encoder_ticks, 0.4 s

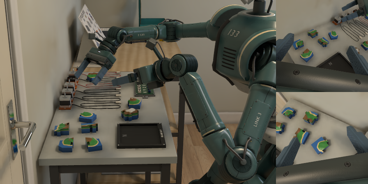R joints 71 50 -70 96 -103 48 1, 602 -165 158, 56 50 -66, 66 -75 0, 98. L joints 27 37 -14 139 -129 72 7, 448 117 248, 70 -60 -39, -68 -73 -10, 110. Torso joints 353. Base. Camera 477 1352 673, -4 -93 -35, -100 4 0
2857,2622,1254,3140,879,2594,2065,98,2354,2470,1884,3626,579,2870,2132,110,353,0,0,2048

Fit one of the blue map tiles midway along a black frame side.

2832,2729,1270,3187,681,2647,2371,55,2354,2470,1884,3625,579,2871,2132,110,353,0,0,2048
